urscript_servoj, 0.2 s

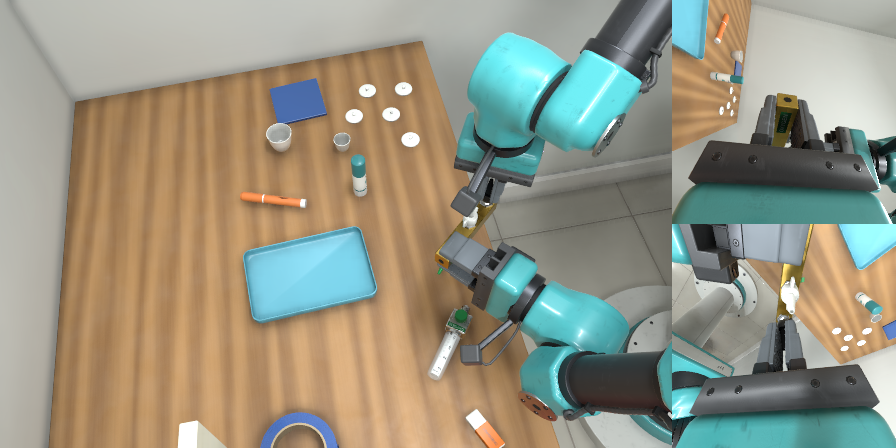R joints -30 41 99 -23 52 -23, 601 3 986, 1 0 -100, 93 -36 1, 8. L joints 7 49 112 130 65 -91, 652 72 932, 77 -64 1, -1 0 100, 22. Camera 755 466 1672, 6 -52 -85, -100 1 -8
servoj([-0.5207, 0.7228, 1.7237, -0.3935, 0.9035, -0.4075]) # right
rq_move(234) # right
servoj([0.1162, 0.8540, 1.9623, 2.2744, 1.1319, -1.5961]) # left
rq_move(196) # left

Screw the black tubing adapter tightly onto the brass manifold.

servoj([-0.5194, 0.7217, 1.7238, -0.3872, 0.9047, 0.0407]) # right
rq_move(254) # right
servoj([0.1168, 0.8533, 1.9621, 2.2750, 1.1331, -1.5893]) # left
rq_move(253) # left
